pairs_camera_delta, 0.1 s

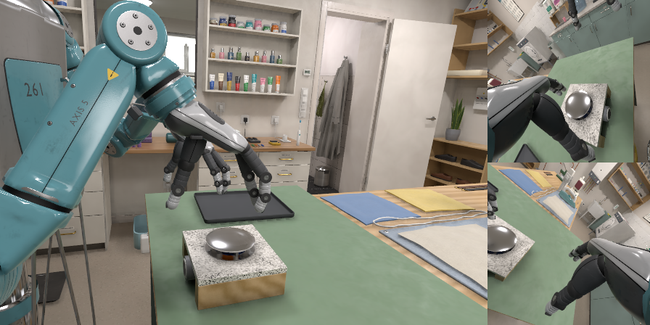R -38 52 426, -6 97 24, 98 1 19, 96, tips 15 -12 123, 21 106 124, 4 106 125. L -109 48 673, -9 98 17, -92 -15 37, 96, tips 16 22 118, 21 -115 119, 4 -115 120. Base. Camera 413, 6 -97 -24

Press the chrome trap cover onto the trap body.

R: position x=+1 y=+0 z=+0 | L: position x=-7 y=-2 z=+2 rotation rx=+0.1 ry=-0.1 rz=+0.5 thumb thumb_x=+0 thumb_y=+0 thumb_z=+0 index index_x=+0 index_y=+0 index_z=+0 middle middle_x=+0 middle_y=+0 middle_z=-1 | base forward=+0 left=+0 turn_left=+0.0
